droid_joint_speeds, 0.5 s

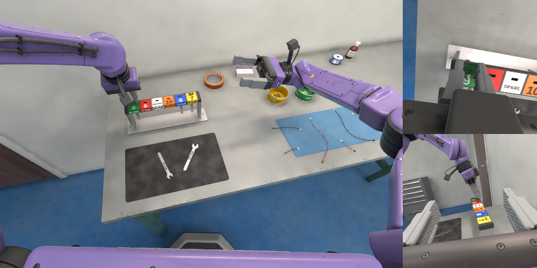R joints 92 35 62 59 60 -98 97, 602 -107 226, -13 98 16, 99 13 0, 94. L joints 143 25 22 101 -42 -54 68, 564 244 138, 25 7 -97, 24 -97 -1, 20. Torso joints 697. Camera 121 2 600, 55 1 -83, 2 -100 0

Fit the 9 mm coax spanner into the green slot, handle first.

[0.00, -0.01, 0.00, -0.01, 0.00, 0.00, 0.01, 0.00, -0.02, -0.01, -0.01, -0.01, 0.00, 0.02, -0.01, 1.00, 0.000]
